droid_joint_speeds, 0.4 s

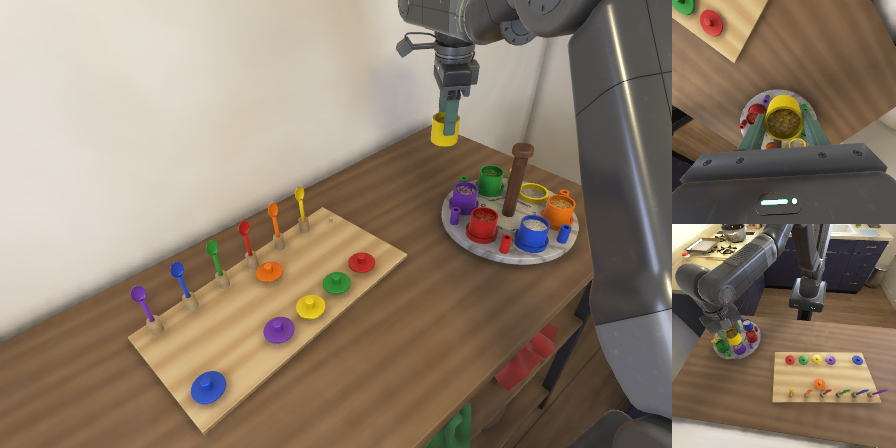R joints 17 50 48 0 83 106, 660 -253 231, 0 0 -100, 84 -55 0, 52. Torso joints 503. Base. Camera 99 313 631, 68 -36 -64, -52 -85 -7

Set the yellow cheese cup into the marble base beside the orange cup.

[0.37, 0.06, -0.11, 0.00, 0.05, -0.37, 0.55, 0.000, 0.000, 0.000, 0.000]
